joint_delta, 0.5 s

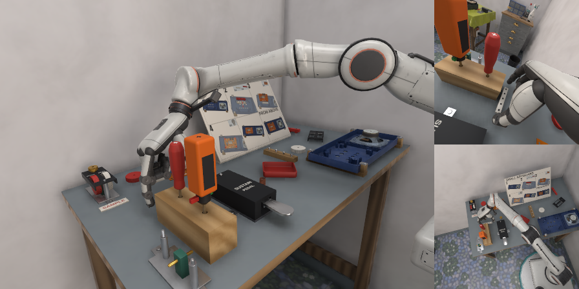R joints -31 58 42 14 89 -91, 594 515 47, -27 -1 -96, -3 100 0, 72, tips 22 3 177, 21 131 178, 9 62 106, -14 57 94, -30 55 85. Torso joints 441. Camera 55 762 364, 77 -55 -33, -59 -80 -4

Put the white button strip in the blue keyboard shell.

R500506520515474493500t500499500i500500500m500500500r499500500l500500499
